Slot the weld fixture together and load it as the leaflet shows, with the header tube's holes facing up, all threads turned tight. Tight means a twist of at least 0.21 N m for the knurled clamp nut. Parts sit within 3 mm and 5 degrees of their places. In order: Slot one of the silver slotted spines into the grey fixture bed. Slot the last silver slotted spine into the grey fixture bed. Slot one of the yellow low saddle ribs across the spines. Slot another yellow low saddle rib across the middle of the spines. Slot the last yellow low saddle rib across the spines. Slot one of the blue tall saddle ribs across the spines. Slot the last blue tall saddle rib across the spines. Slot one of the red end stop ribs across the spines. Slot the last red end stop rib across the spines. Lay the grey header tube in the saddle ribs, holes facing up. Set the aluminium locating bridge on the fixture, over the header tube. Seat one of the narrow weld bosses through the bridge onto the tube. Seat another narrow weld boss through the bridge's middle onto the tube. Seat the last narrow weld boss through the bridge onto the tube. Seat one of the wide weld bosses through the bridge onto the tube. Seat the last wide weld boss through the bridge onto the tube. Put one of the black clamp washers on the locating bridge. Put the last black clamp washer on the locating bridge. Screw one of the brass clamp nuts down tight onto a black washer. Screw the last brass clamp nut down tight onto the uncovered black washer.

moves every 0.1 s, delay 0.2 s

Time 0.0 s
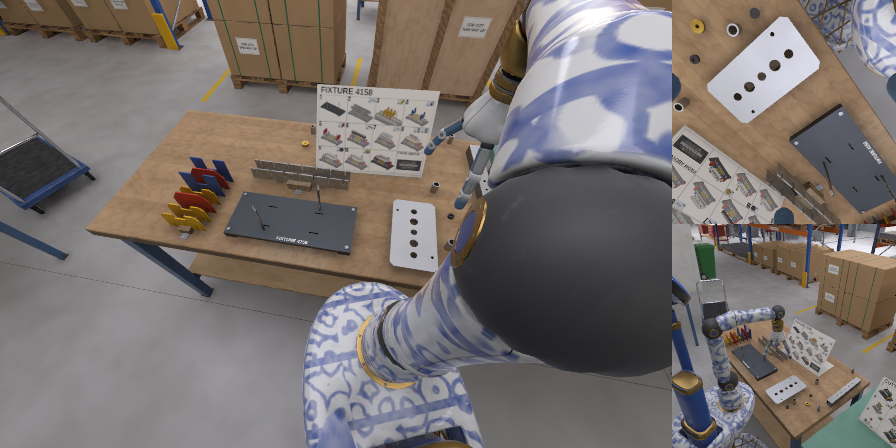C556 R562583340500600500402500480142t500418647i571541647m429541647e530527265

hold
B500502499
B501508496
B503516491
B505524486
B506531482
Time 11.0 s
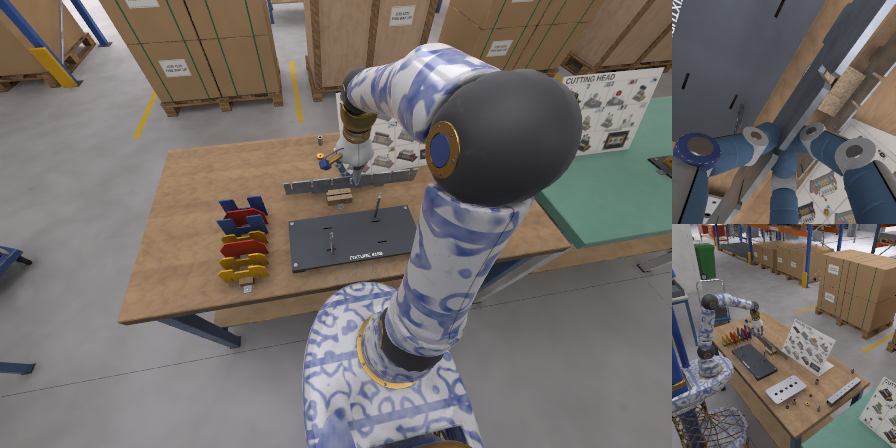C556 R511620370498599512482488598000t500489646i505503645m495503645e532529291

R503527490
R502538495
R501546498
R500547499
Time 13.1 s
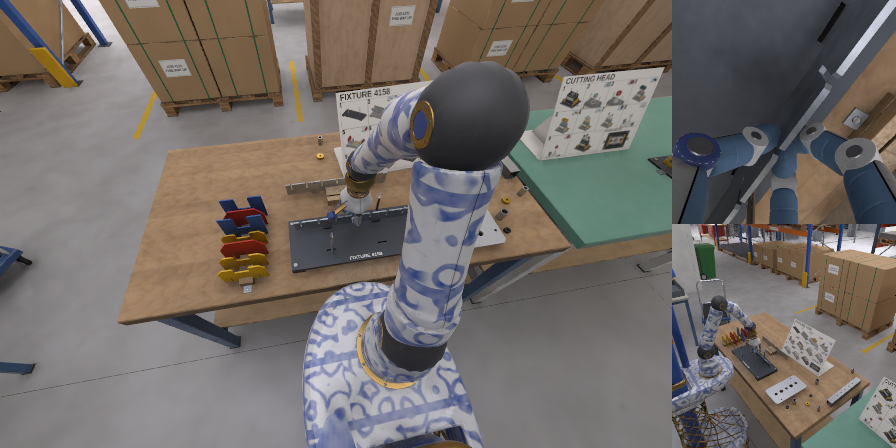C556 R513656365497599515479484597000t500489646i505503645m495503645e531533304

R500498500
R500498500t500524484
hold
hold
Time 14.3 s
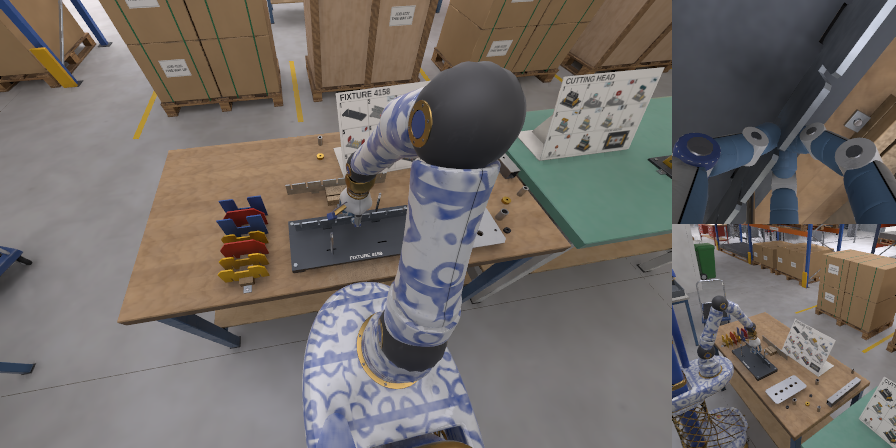C556 R513657365497599515480484597000t500489645i505503645m495503645e531533305

R501500498
R501500498
R500499498
R500499498499500500500
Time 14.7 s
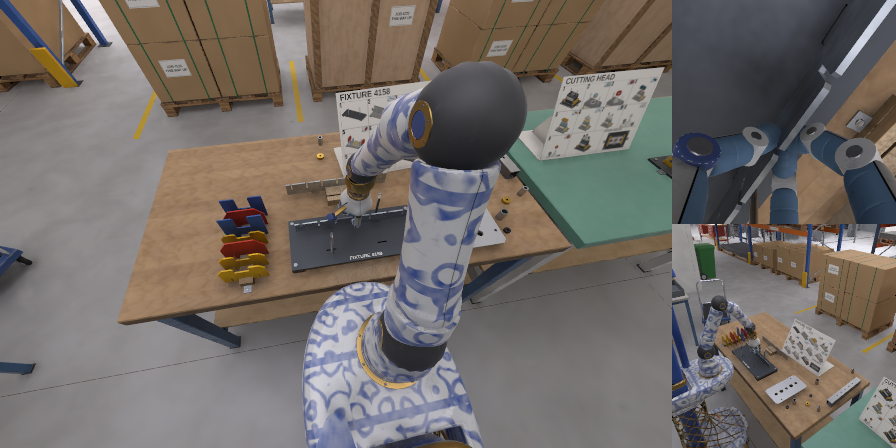C556 R514657364497599515480484597000t500489645i505503645m495503645e531533304

R500498499498500500500
R500499501496500499500
R500500503494500499500
R499501505493500499500
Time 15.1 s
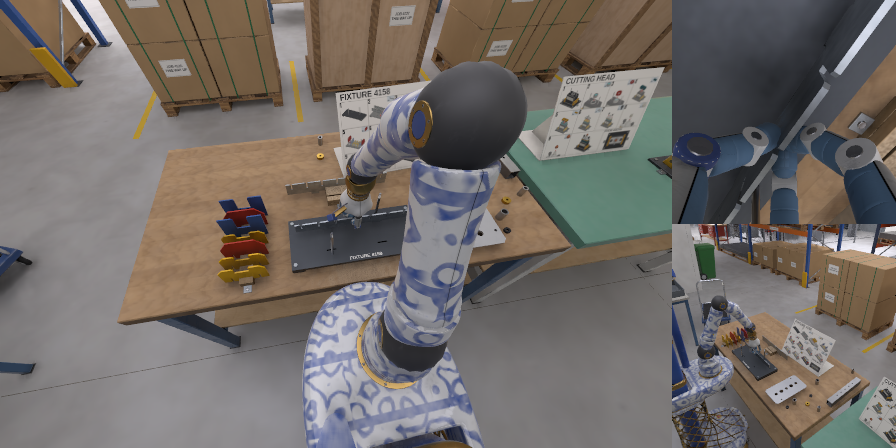C556 R514658364497599514480485597000t500489645i505503645m495503645e531533305

R499501505492500499500
R499501505494500499500
R500502503496500499500
R500502502
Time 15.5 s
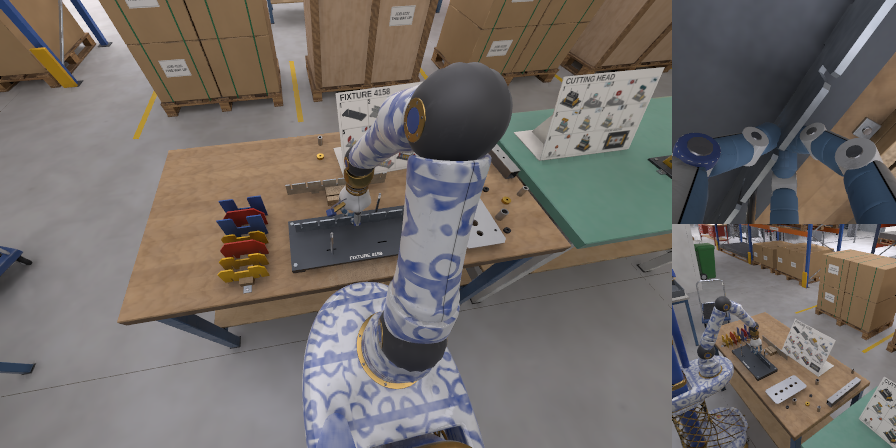C556 R513659365498600505480495598000t500489645i505503645m495503645e531536310

R500502501
hold
R500500499
hold
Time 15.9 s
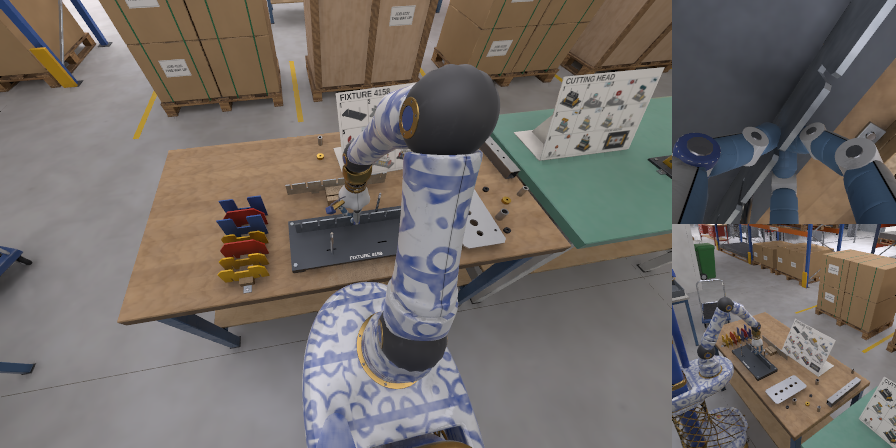C556 R513660366499600501480499598000t500490645i505503645m495503645e531538313

R500500500
R500502500t500522486i473484476m526485477
R500501500t500510495i487492491m513492492
Rt500499500i500500501m500500501
R500500500t500499500i501500500m499500500
Rt500499499i501501499m499501499
R500498500t500499500i501501499m499500499
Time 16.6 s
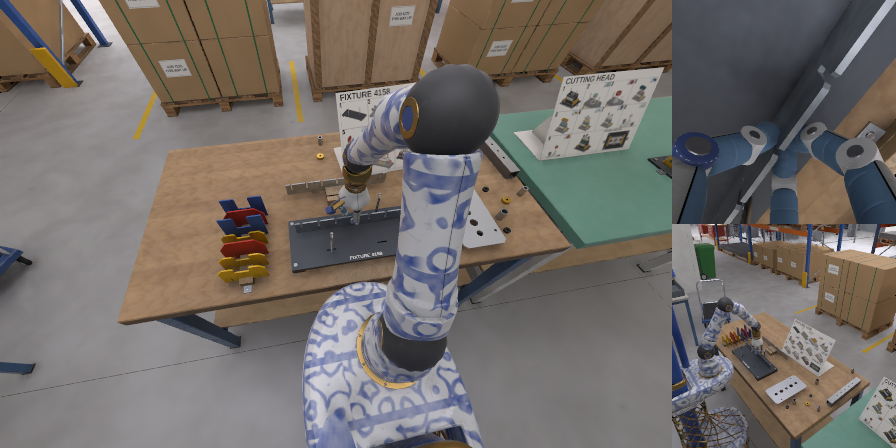C556 R513660366499600502480498598002t500488646i506504647m494504646e531538313

R500496500t500497499i503501499m497501499
R500490500t500492500i508504500m492504500
R500484500i508504501m492505501
R499478502t500497501i507504501
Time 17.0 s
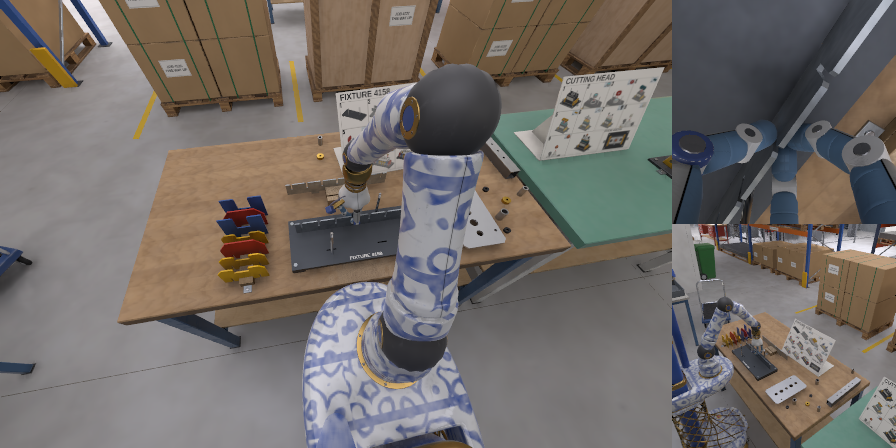C556 R513659366499600501480498598008t500485645i509505645m491505645e531537313

R498476506t500501501m496502501
R496477516
R493479527499500500500
R489484538
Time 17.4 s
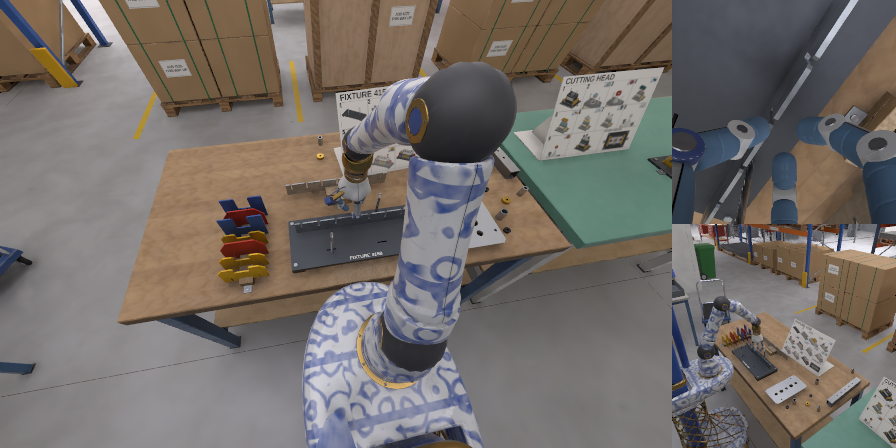C556 R513650368499600502480498598022t500480646i516510646m484509646e531535308

R487488546
R486491550500501500500
R485494551500501500500
R486499548500501500500
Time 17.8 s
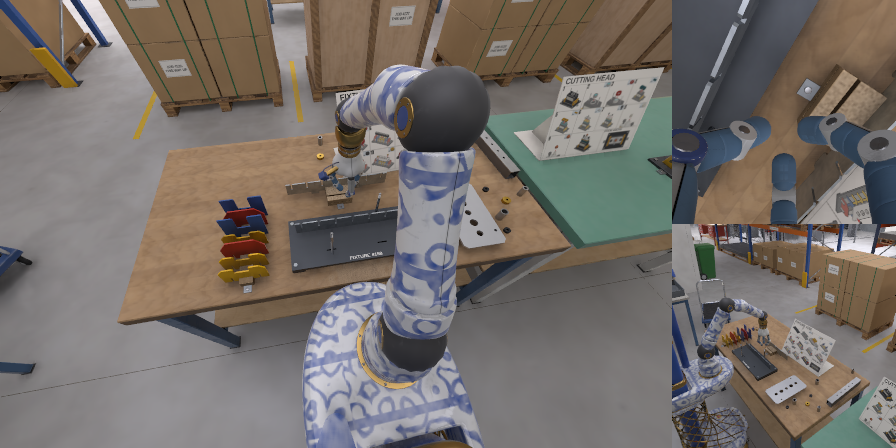C556 R508643384499600500480500598023t500481647i517510646m483510646e530539315

R487503544
R490508536
R493514525
R496517514
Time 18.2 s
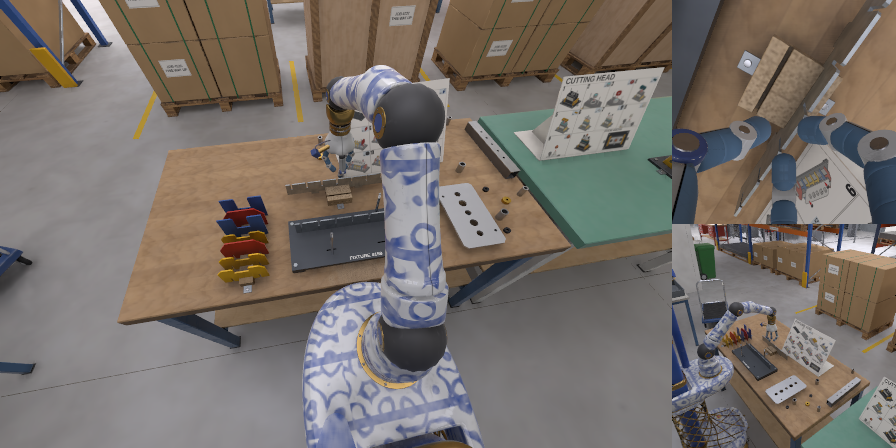C556 R502643404499600499481501598023t500481647i517510646m483510646e526551330

R498518506
R500513501
hold
hold
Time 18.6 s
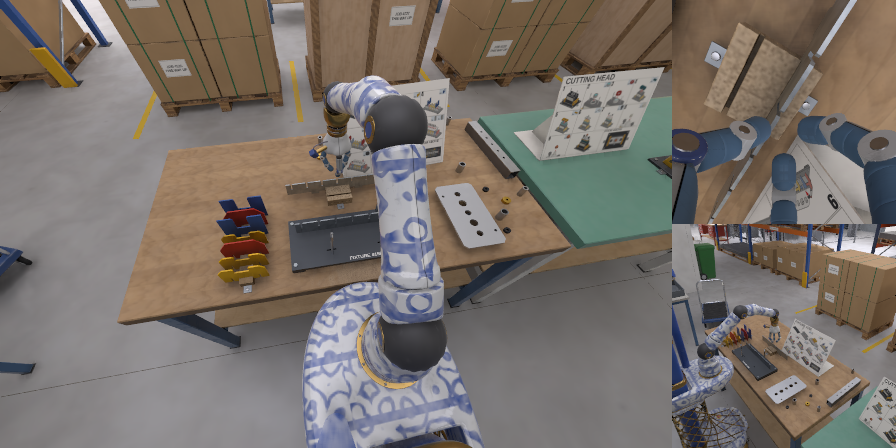C556 R500650409499600499481500598023t500481647i517510646m483510646e524558337

hold
R500500500
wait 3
R501500500
hold
hold
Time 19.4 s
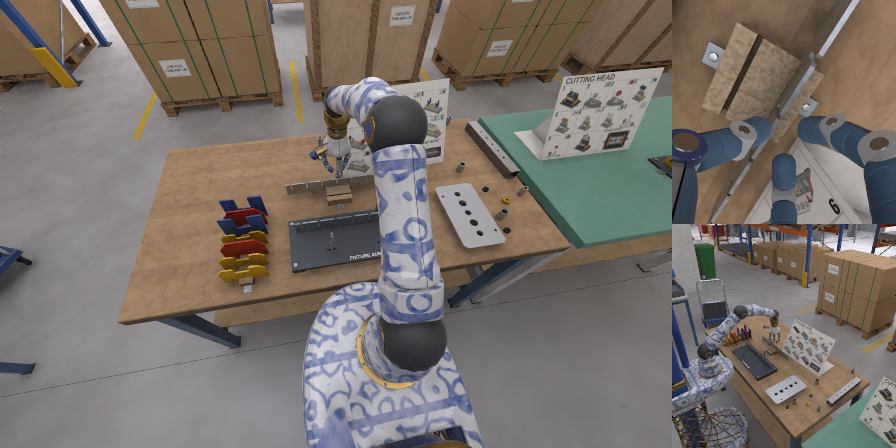C556 R500651409499600500481500598023t500481647i517510646m483510646e524558337

hold
R500507499500500499500
R500514499
R499521500
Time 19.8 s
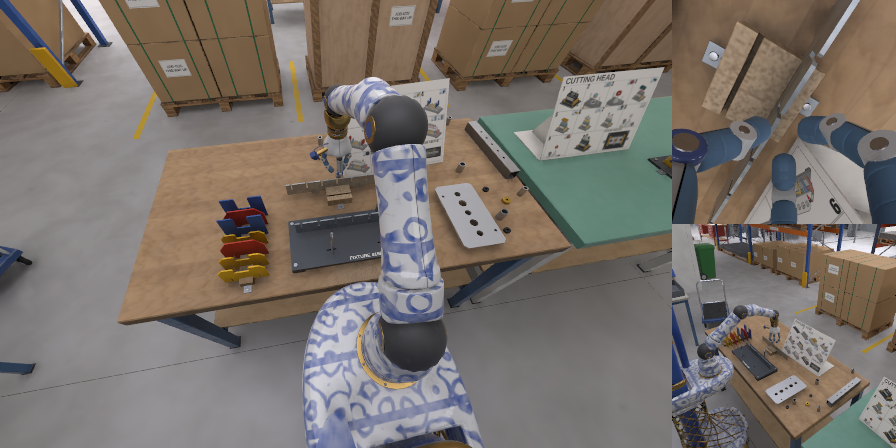C556 R501651409499600500481500598023t500481647i517510646m483510646e525558337

R500524500
R500521500
R500515499
R500507500500501500500
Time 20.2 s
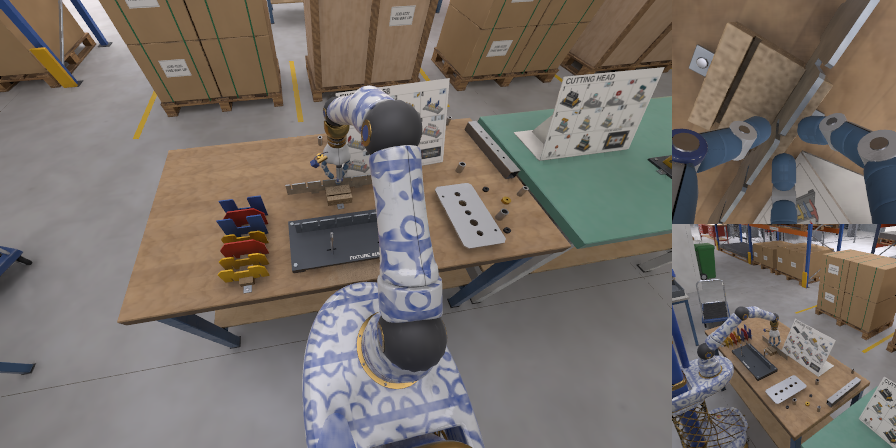C556 R500660409500600500481500598023t500481647i517510646m483510646e524561339

hold
R500500500
hold
Rt500503500i498499500m502499500
Rt500505500i496498500m504498500
Rt500505500
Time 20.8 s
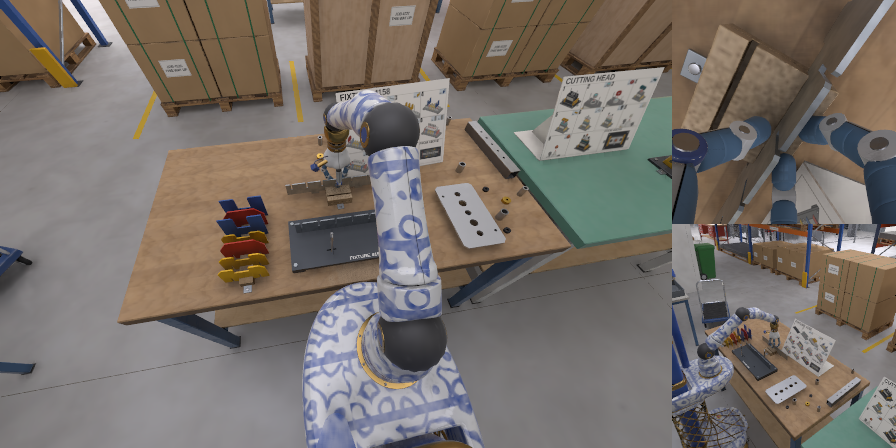C556 R500663409500600500482500598023t500481647i517510646m483510646e523563340

Rt500505500i496497500m504498500
Rt500505500i496497500m504498500
Rt500505500i496497500m504498500
Rt500499500i496497500m504498500
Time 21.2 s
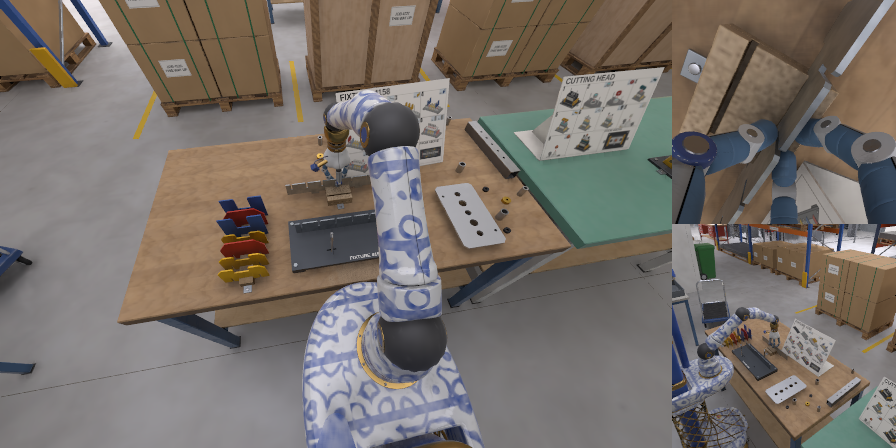C556 R500663409500600500482500598013t500487647i513508647m487508646e523563340

Rt500499500i500500499m504497500
Ri501500499m504497500
Rm504497500
Rt500502499i499500500m502498499
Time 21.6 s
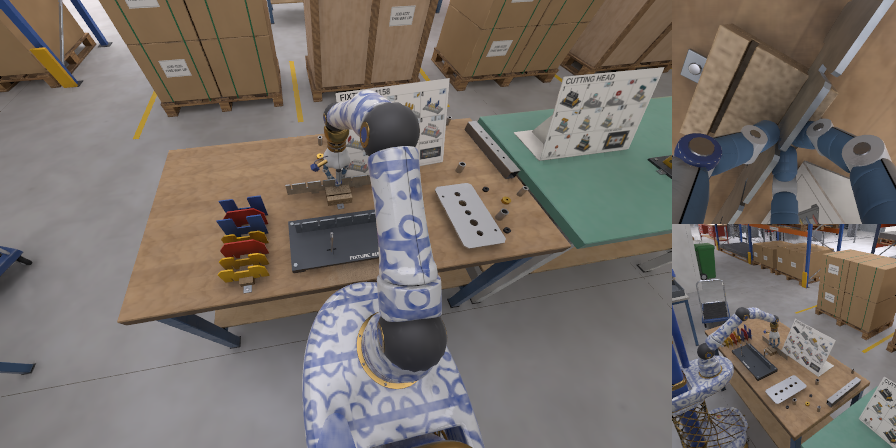C556 R500662409500600500482500598007t500487647i510506647m491506647e523563340

Rt500512494i487493493m513492491
Rt500521487i475486482m524485480
Rt500527482i471483474m530481471
R500498500m528482473
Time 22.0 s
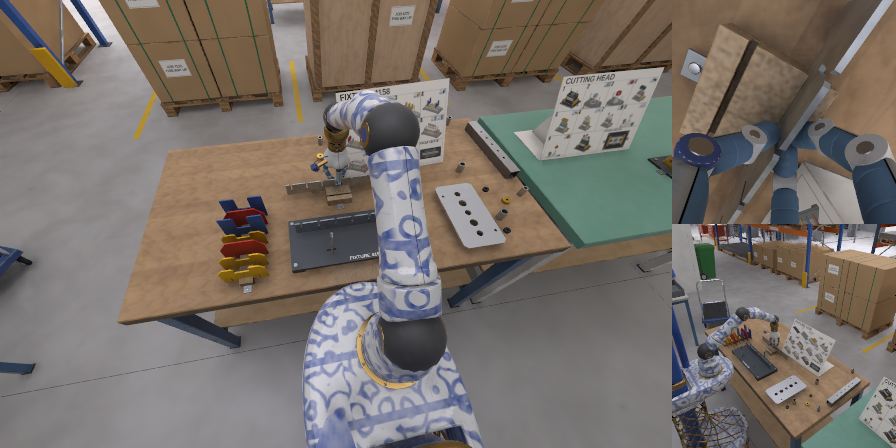C556 R500663409500600500482500598003t500489647i508505645m494505646e523563340

R500490500i473484476m528482473
R500479499
R499467496
R497460491
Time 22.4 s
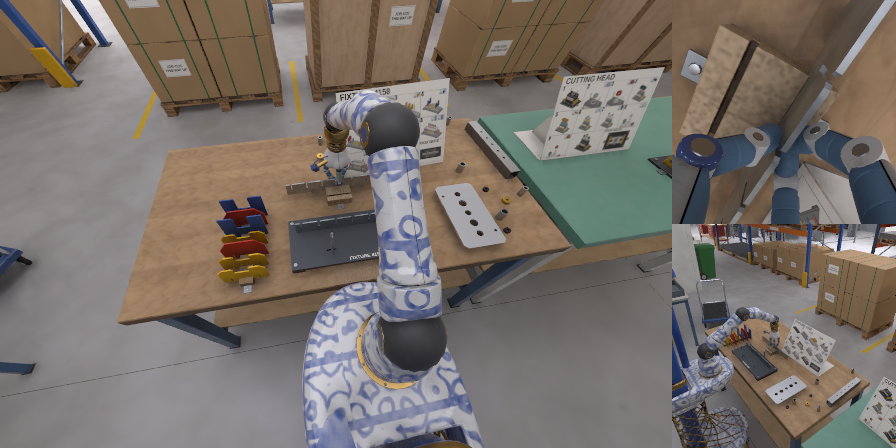C556 R500662408500600499482501598000t500491646i506504644m496504645e523563340

R493458479499500499500
R490460467498500499500
R489464459497500500500
R491468454496500500500
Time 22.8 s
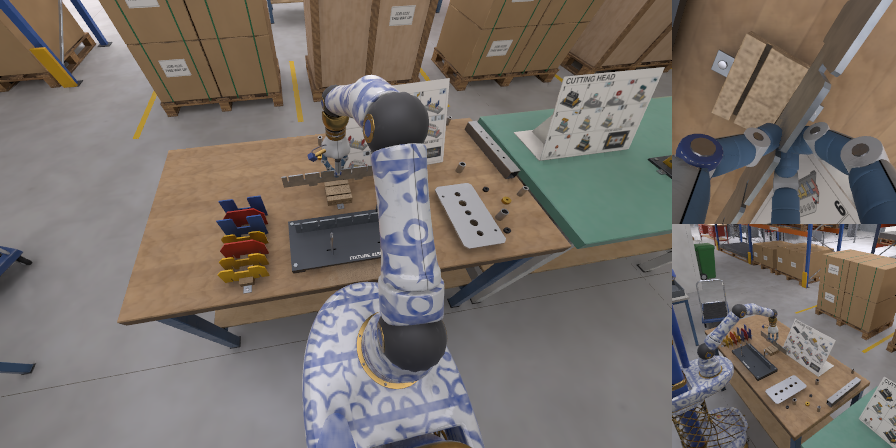C556 R499648404501600499482501598000t500491646i506504644m496504645e524554333

R495471451496500499500
R500473450496500499500
R508476449496500500500
R515480450496500500500
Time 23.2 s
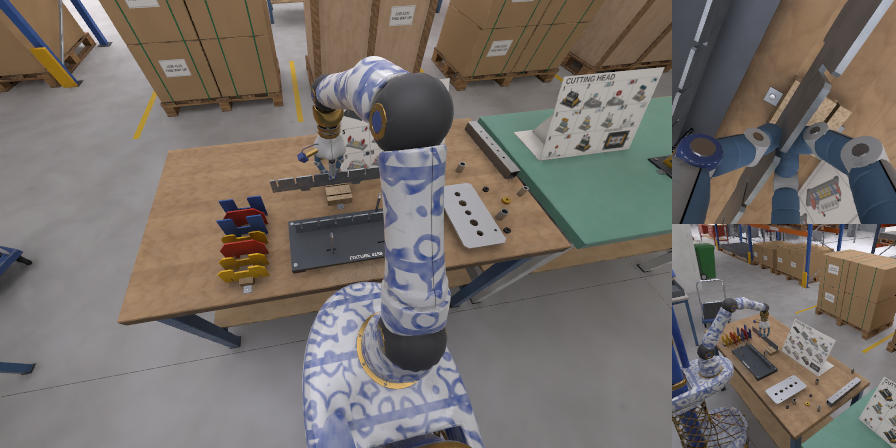C556 R496635386501600496482504598000t500491646i506504644m496504645e524542319

R523487452496500499500
R528494455495500499500
R531506460
R530517467496500499500
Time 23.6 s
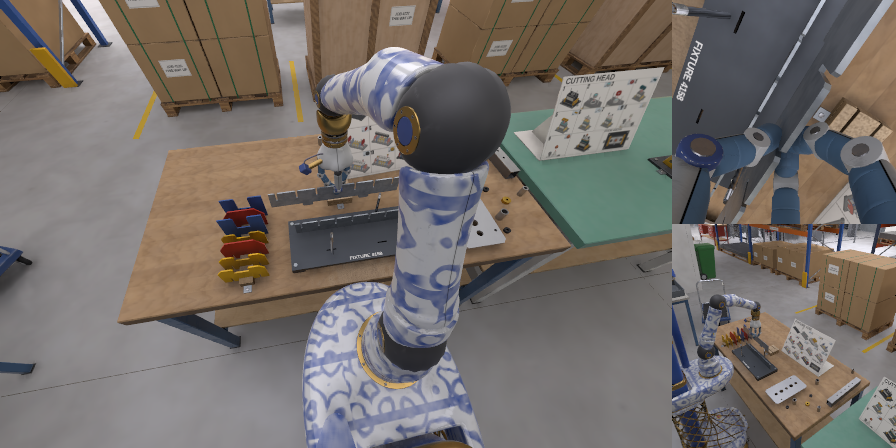C556 R502627366502600492482508598000t500491646i506504644m496504645e528532301

R525530475
R519540482497500500500
R512543489
R506540494
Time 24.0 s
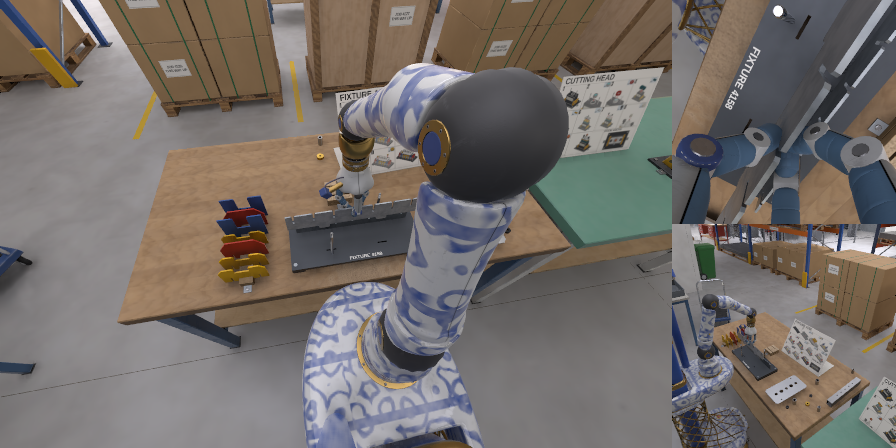C556 R513634352503599488482512598000t500491646i506504644m496504645e530529293

R502531497
R501522499
R501511500
hold
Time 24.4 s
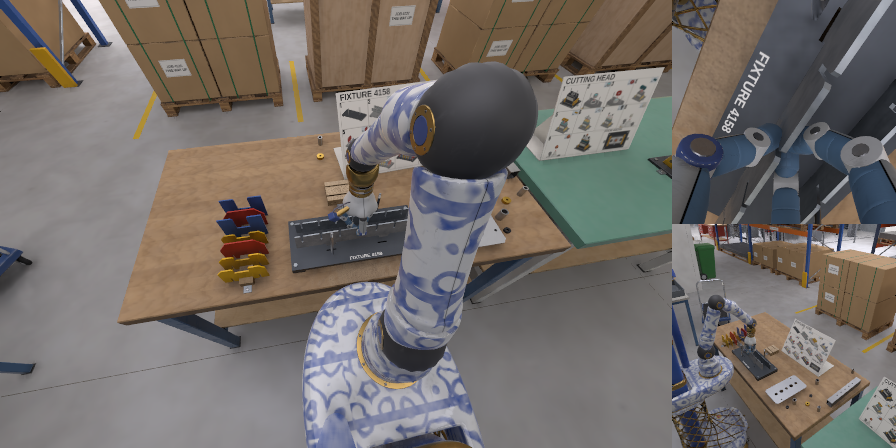C556 R517652348502599486482514597000t500491646i506504644m496504645e531532301

hold
hold
hold
R500500498499501500500
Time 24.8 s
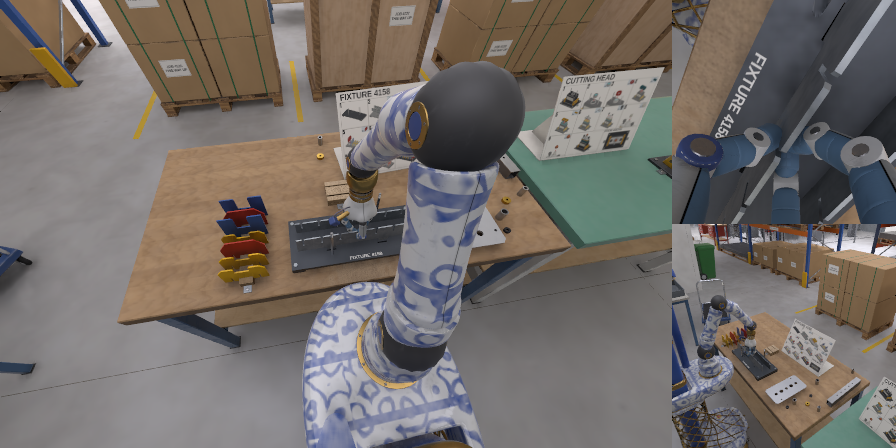C556 R517655348502599486482514597000t500491646i506504644m496504645e530533304

R499502497498502499500
R499503498
R500503500
R500503500
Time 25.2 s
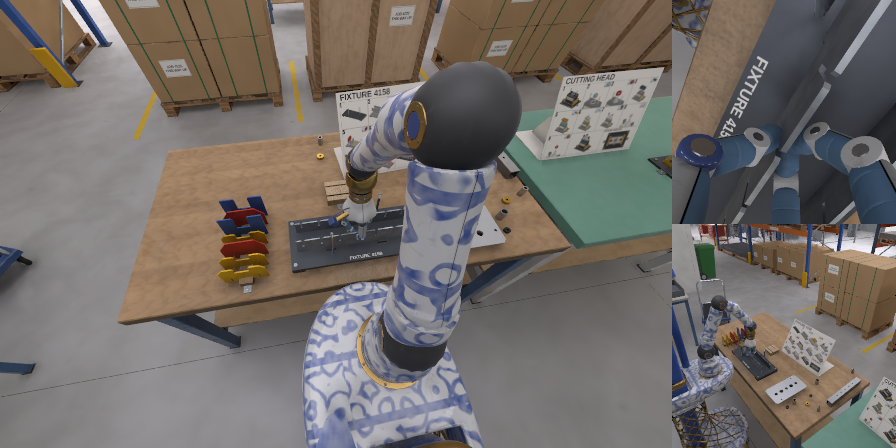C556 R517656347503599485484516597000t500491646i506504644m496504645e530533305

R500503500e504502504
R500503500
R501504500
R500498500
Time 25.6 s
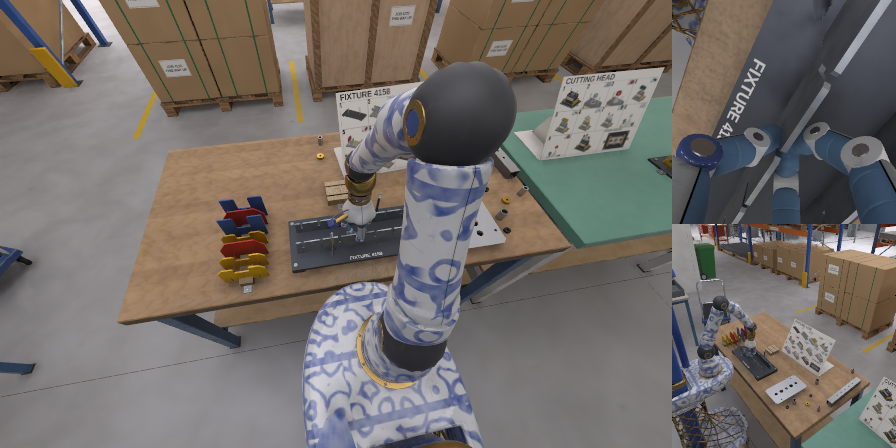C556 R517658348503599485484516597000t500491646i506504644m496504645e531534306

Rt500524484
hold
hold
hold
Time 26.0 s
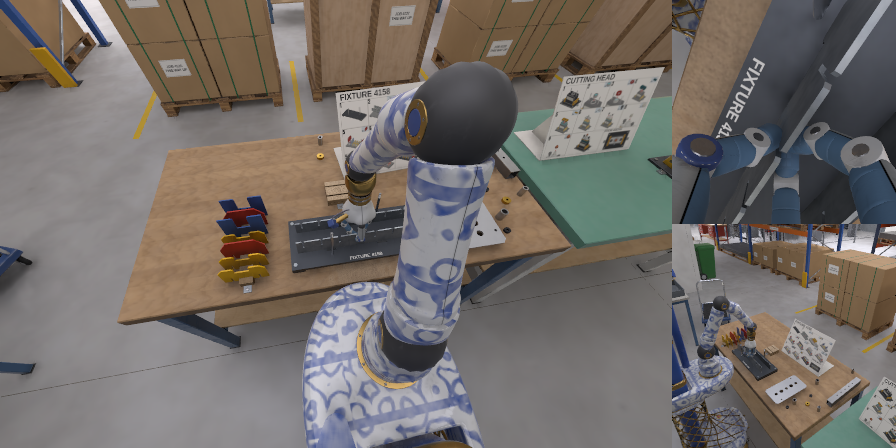C556 R517658348503599485484516597000t500491645i506504644m496504645e531534307

hold
R500498499
R500499499500500501500
hold
R501500500
R500500501
R500500502
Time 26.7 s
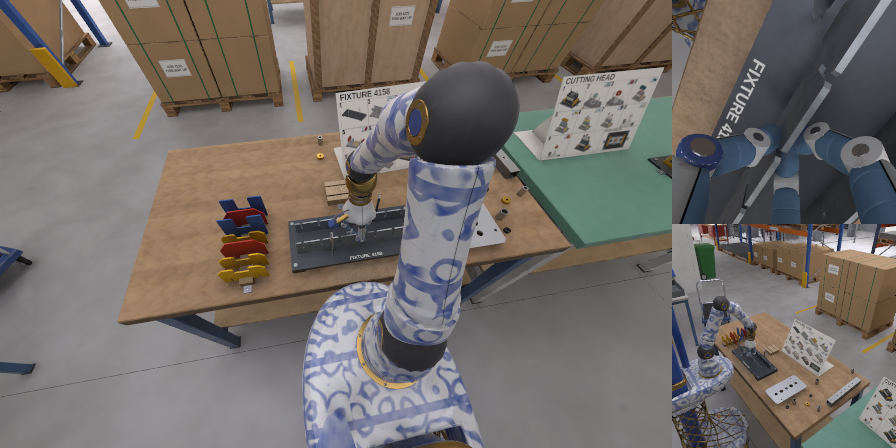C556 R517658348502599485484515597000t500491645i506504644m496504645e531534307

R500499502
R500499502
hold
R500499501501500501500
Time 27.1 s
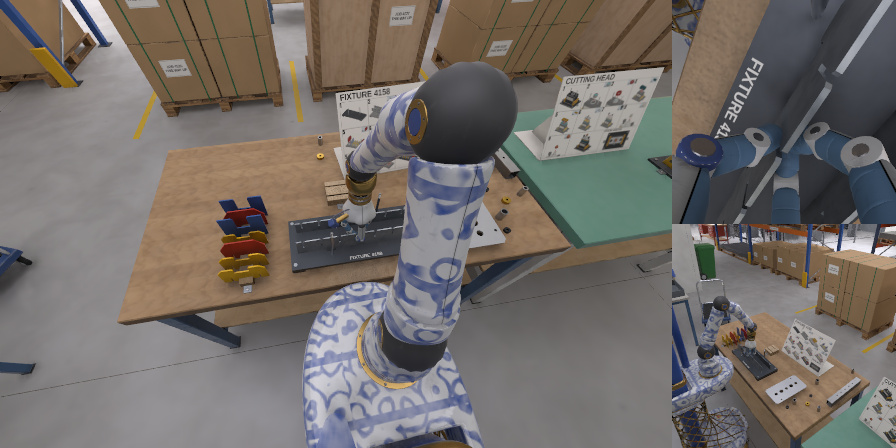C556 R517658348502599484483516597000t500491645i506504644m496504645e531535307

R500499500502500501500
R500499498504500501500
R501500496506500501500
R501500494507500501500
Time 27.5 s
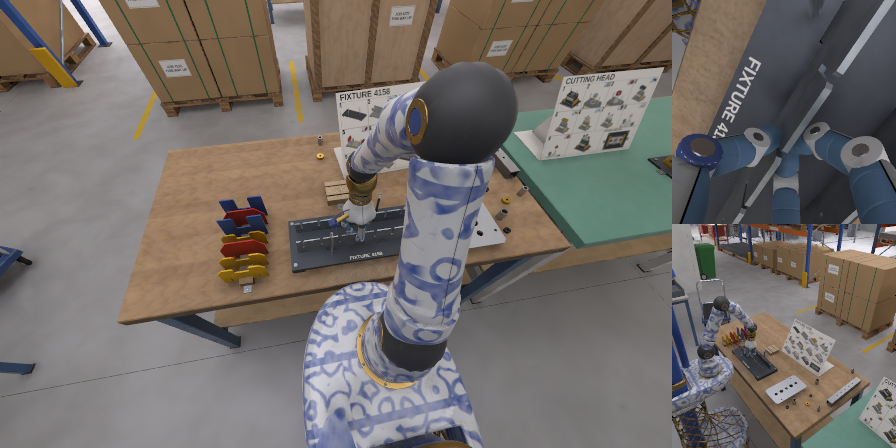C556 R517659348501599486483514598000t500491645i506504644m496504645e531535307

R501500494507500501500
R500501495505500501500
R500503497503500501500
R500503499
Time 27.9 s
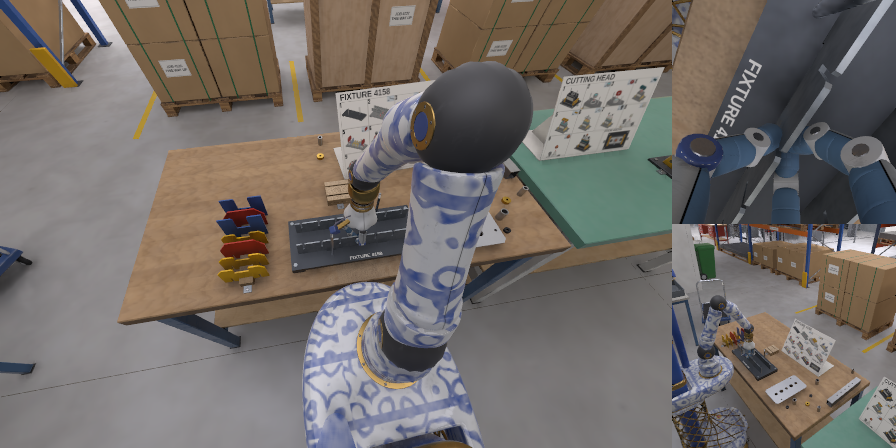C556 R517659347500600495483505598000t500491645i506504644m496504645e531532302

R500502499
R500501499500500500500
hold
hold
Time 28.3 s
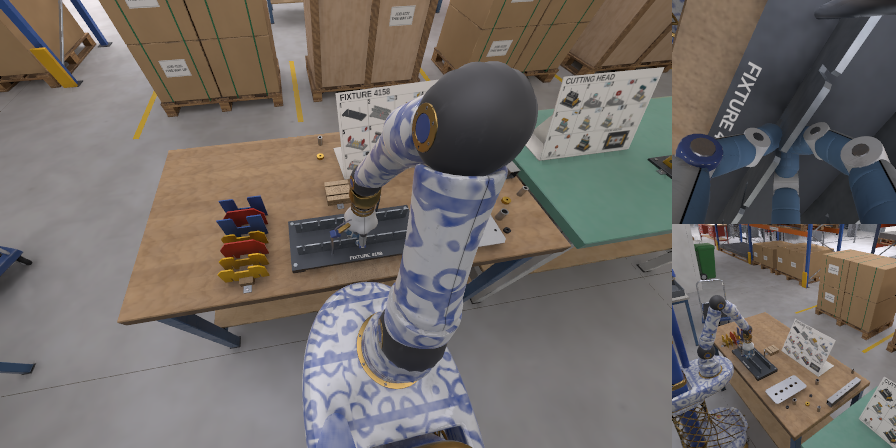C556 R517661346499600498483502599000t500491645i506504644m496504645e531532302

R500502499t500513493i485491490m516490489
Rt500499500i499500500m501500500
R500501499i501500500m499500500
R500500500t500499500i501500500m499500500
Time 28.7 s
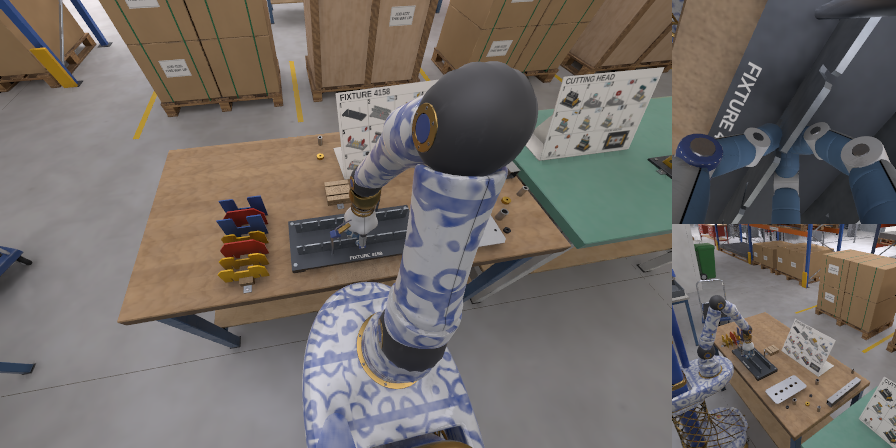C556 R517661346499600498483502599000t500491646i506505644m495505645e531532302

R500498500t500499499i501500499m499500499
R500495500t500498499i502501499m498501499
R500488500t500493500i505502501m491504500
R500480500t500492501i506503502m489504501
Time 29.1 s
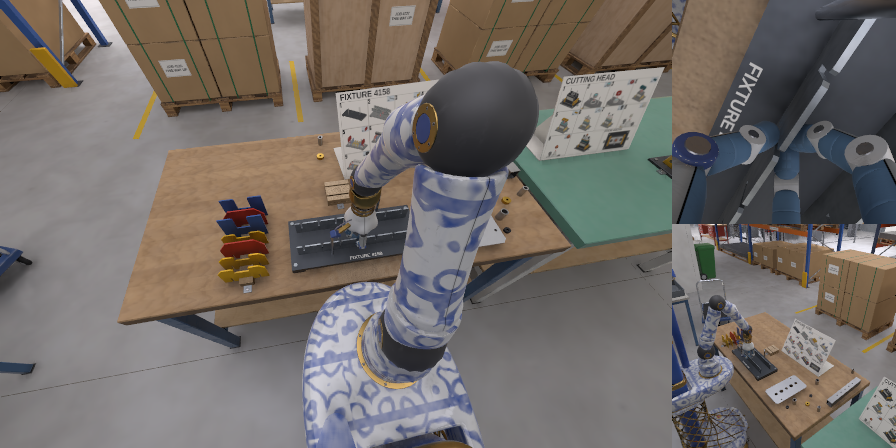C556 R517660346499600498483502599005t500487646i508506645m493506646e531532301

R498471499t500496501i506502502m492503501
R495463498m497501501
R486460496
R476461493500500500500
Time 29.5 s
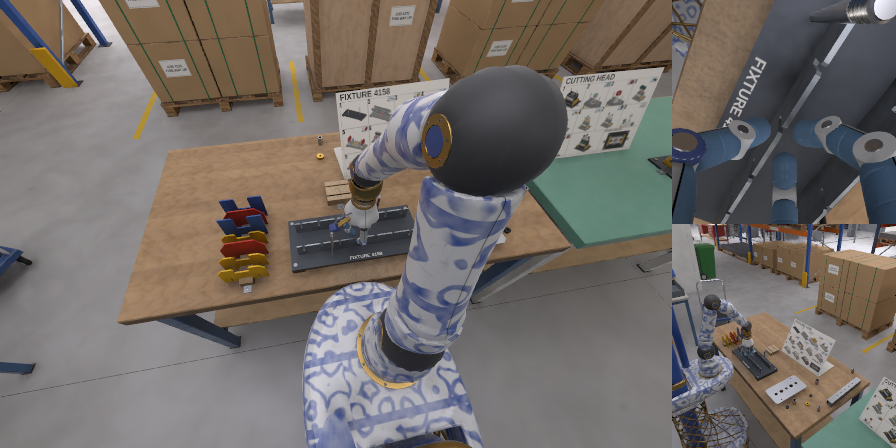C556 R517651346499600498483502599021t500481646i514508646m484510646e532530294

R466466490i501501500
R458472488
R452480486
R450485486500500500500
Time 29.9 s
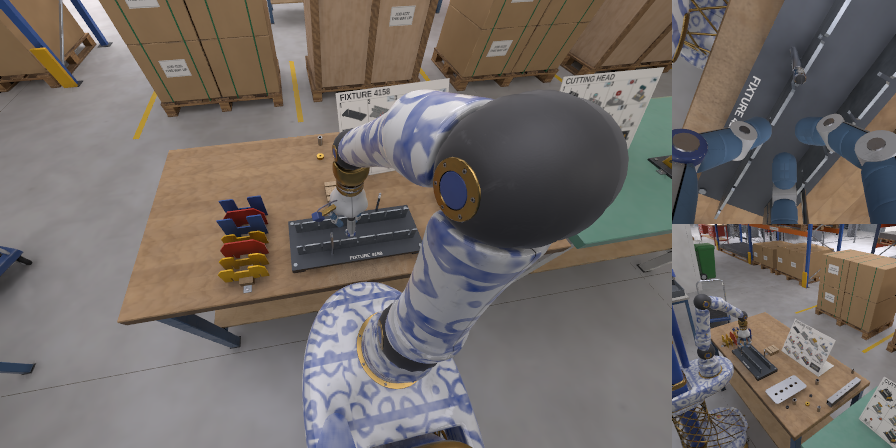C556 R506635342499600499483501599021t500481646i516509646m484510647e530527281

R449490485
R448493485
R448496484
R448498484500499501500
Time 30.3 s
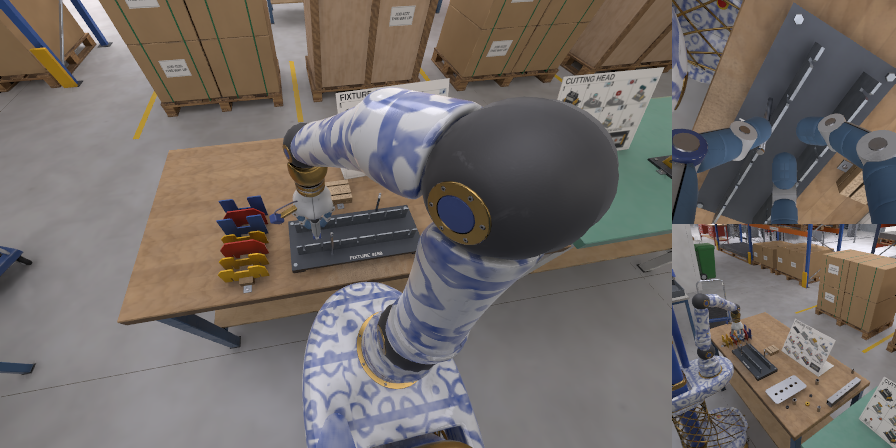C556 R485630336500600499483501599022t500481646i516509646m484510647e528527279

R448500484
R448502485
R448504485
R448507484501500500500
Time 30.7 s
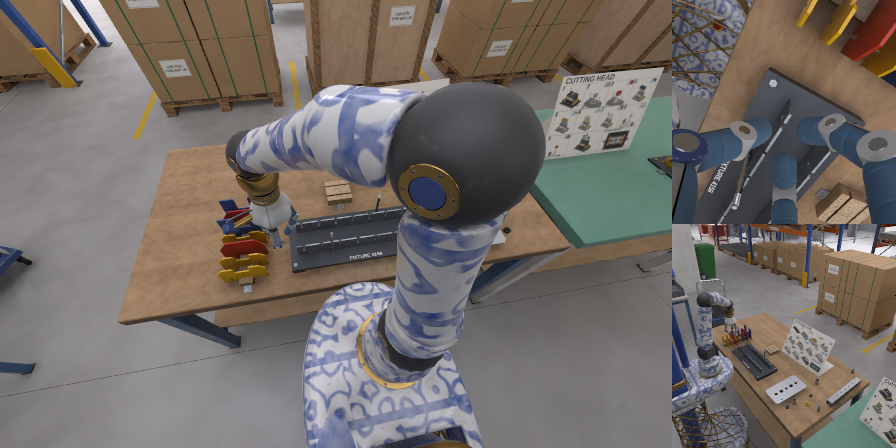C556 R463629329500600499482501598022t500481646i516509646m484510647e523528286

R451512485
R455517487500499501500
R466521490
R477525493
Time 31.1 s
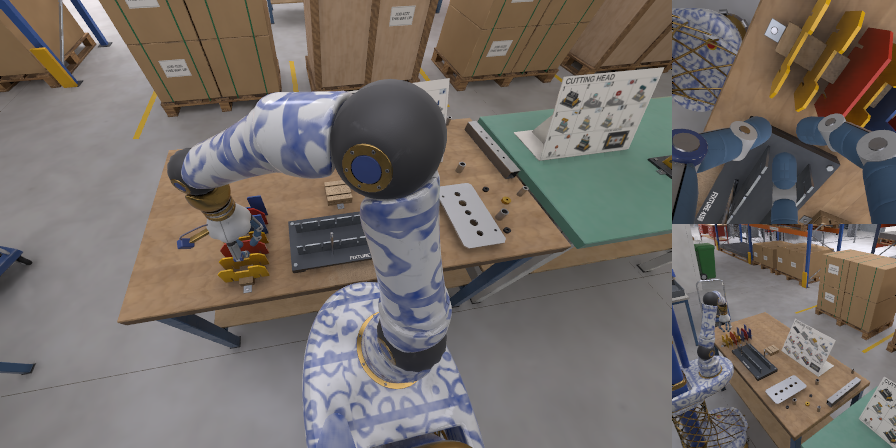C556 R443632322501600500482500598022t500481646i516509646m484510647e512533296

R489524496501500501500
R496521499
R500512500
hold
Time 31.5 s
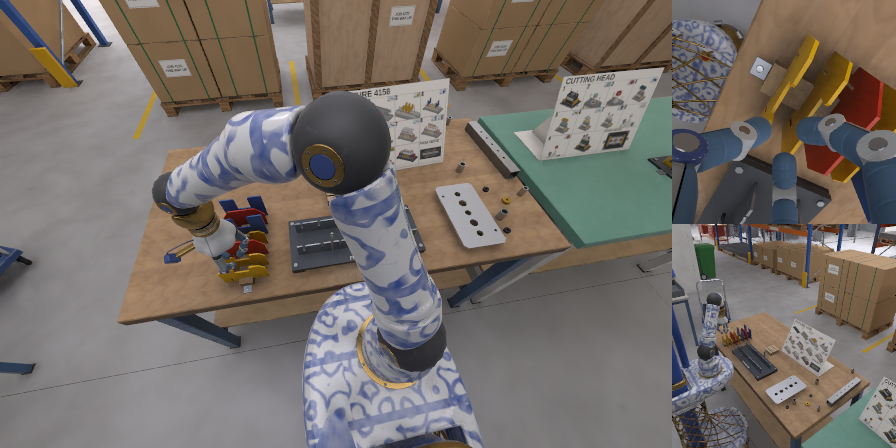C556 R434642320501600500482500598022t500481646i516509646m484510647e503538302

hold
hold
R500507500
R500515500
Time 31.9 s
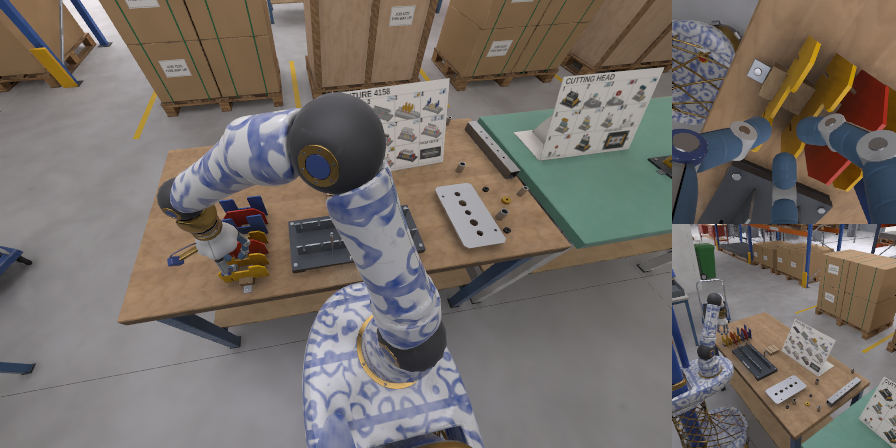C556 R434644320500600500482500598022t500481646i516509646m484510647e502539303

R500523500
R501528500
R501529500
R500528500e491511512
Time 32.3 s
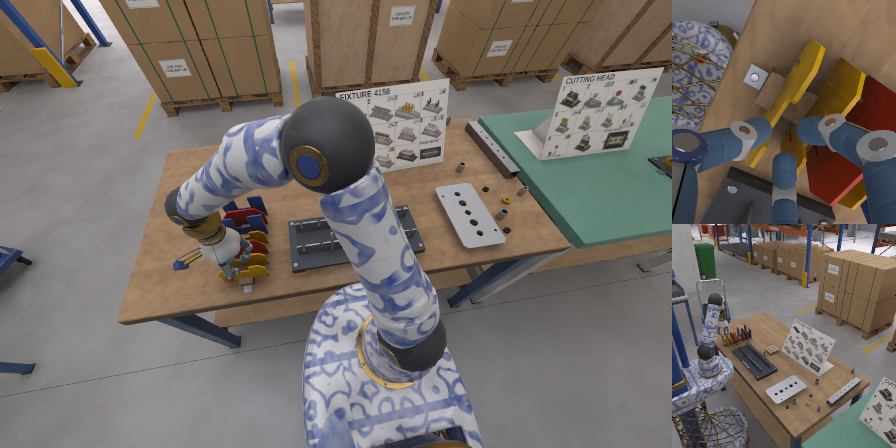C556 R434651320500600500482500598022t500481646i516509646m484510647e499541304

R500522500e493510510
R501516500e495506506
R501508499e497503502
Re499500500
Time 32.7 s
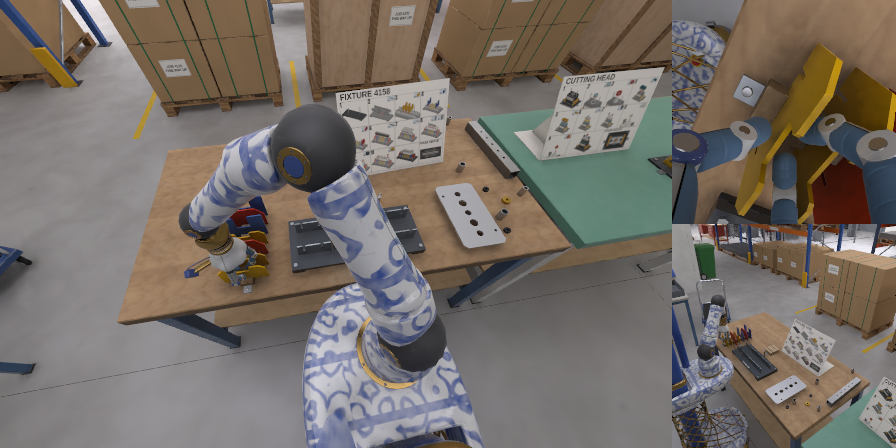C556 R434662320500600500482500598022t500481646i516509646m484510647e495546309

R500500500
hold
Rt500502500i498499500m503498500
Rt500504500i497498500m505497500
Rt500504500i496498500
Rt500504500i496498500m505497499
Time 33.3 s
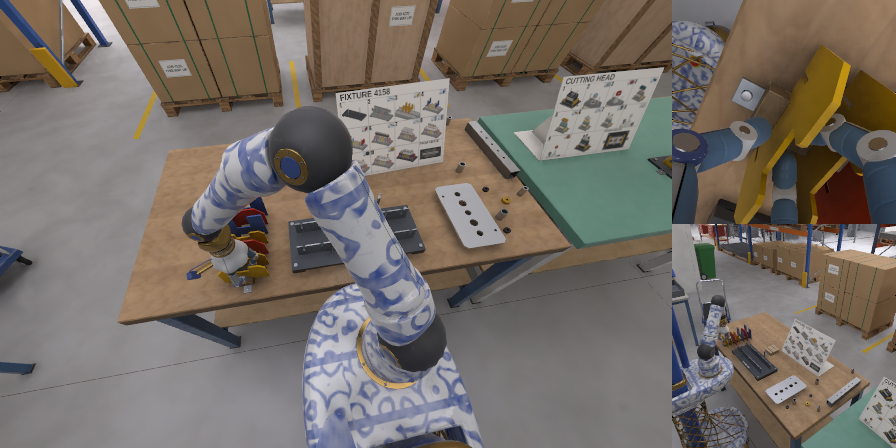C556 R434663320500600500482500598021t500482646i516509646m484509647e494546309

Rt500504500i496498500m505497499
Rt500504500i496498500m504497500
Rt500505500i496497500m504497500
Rt500499500i496497500m504497500
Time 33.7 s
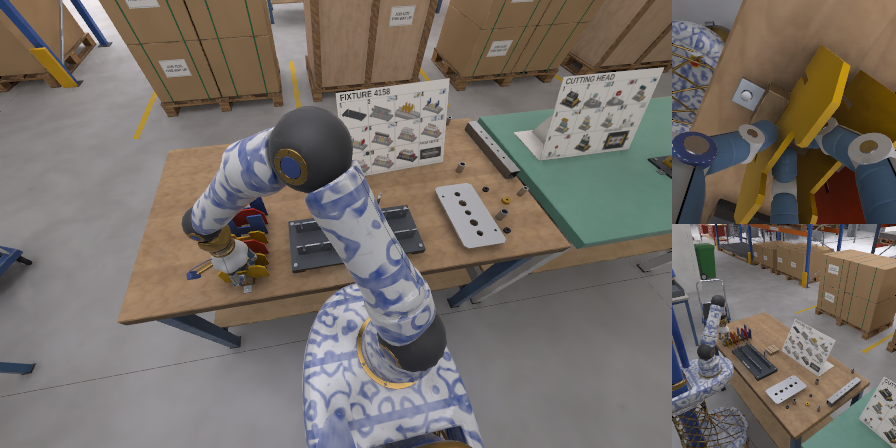C556 R434663320500600500482500598009t500487646i511507646m490506646e494546309

Rt500501499i500499499
Rt500512494i488493492m513492491
Rt500523487i477487482m523486481
Rt500528482i471483474m529482472
